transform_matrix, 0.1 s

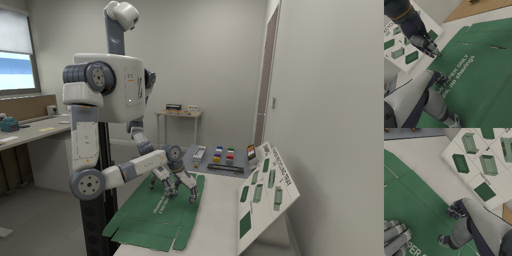R 368 -51 58, -23 -5 -97, 96 17 -23, 55, tips 15 12 124, 21 82 125, 4 81 125, -12 82 122, -27 85 109. L 231 18 17, 0 0 -100, -94 34 0, 96, tips 15 12 123, 21 -105 124, 4 -107 125, -13 -107 122, -28 -104 102. Base. Camera 558 -808 588, -20 94 -26, 98 21 3
right matrix: -0.175 0.958 -0.227 0.368 0.985 0.169 -0.045 -0.051 -0.005 -0.231 -0.973 0.058; gripper: 0.055; thumb: 0.015 0.012 0.124; index: 0.021 0.082 0.125; middle: 0.004 0.081 0.125; ring: -0.012 0.082 0.122; little: -0.027 0.085 0.109
left matrix: -0.340 -0.940 0.002 0.231 -0.940 0.340 0.004 0.018 -0.004 0.000 -1.000 0.017; gripper: 0.096; thumb: 0.015 0.012 0.123; index: 0.021 -0.105 0.124; middle: 0.004 -0.107 0.125; ring: -0.013 -0.107 0.122; little: -0.028 -0.104 0.102
base: 0.000 0.000 0.000

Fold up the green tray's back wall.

right matrix: -0.184 0.913 -0.363 0.415 0.983 0.169 -0.072 -0.034 -0.005 -0.370 -0.929 0.051; index: 0.021 0.081 0.125; ring: -0.012 0.083 0.122
left matrix: -0.344 -0.939 -0.024 0.231 -0.939 0.344 0.011 0.019 -0.003 0.026 -1.000 0.009; middle: 0.005 -0.112 0.126
